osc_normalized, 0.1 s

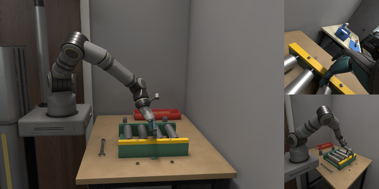R 477 -190 107, 22 3 -97, 7 -100 -1, 46, tips 12 -3 102, 12 75 103, 5 37 62. Base. Camera 343 -1092 465, 9 97 -21, 100 -9 1

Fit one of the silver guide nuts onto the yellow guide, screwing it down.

[-0.027, -0.029, -0.007, -0.017, 0.009, 0.169, 0.10, 0.000, 0.000, 0.000, 0.007, -0.032, -0.022, 0.000, 0.000, 0.000, 0.000, 0.000, 0.000]
